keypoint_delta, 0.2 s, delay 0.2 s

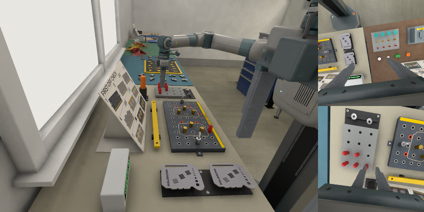R 45 409 1018, 1 100 -1, 7 -1 -100, 34. L 165 171 163, 0 100 0, 7 0 -100, 128. Base. Camera 485, 3 49 87, 100 -6 0

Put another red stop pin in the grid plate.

R490553517499500502499501502 L500500500 B500500500
